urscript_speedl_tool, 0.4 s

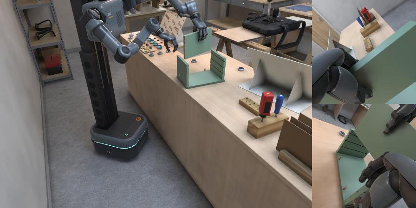R 76 612 1679, 13 99 -4, 93 -14 -35, 30, tips 17 24 123, 26 70 124, 6 70 124, -15 71 121. L 257 527 1617, 0 100 -6, -55 4 84, 9, tips 17 -34 123, 25 -60 124, 6 -59 124, -14 -58 120. Base. Camera 814, -3 54 84, 100 6 0

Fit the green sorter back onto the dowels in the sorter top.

speedl(in_tool([0.000, 0.000, 0.000, 0.00, 0.00, 0.00]), a=5) # right
rq_move(175) # right
set_thumb([0.000, 0.000, 0.000]) # right
set_index([0.000, 0.000, 0.000]) # right
set_middle([0.000, 0.000, 0.000]) # right
set_ring([0.000, 0.000, 0.000]) # right
speedl(in_tool([-0.011, 0.021, 0.068, 0.00, 0.00, 0.16]), a=5) # left
rq_move(255) # left
set_thumb([0.000, 0.000, 0.000]) # left
set_index([0.000, 0.000, 0.000]) # left
set_middle([0.000, 0.000, 0.000]) # left
set_ring([0.000, 0.000, 0.000]) # left
set_base([0.000, 0.000, 0.000])
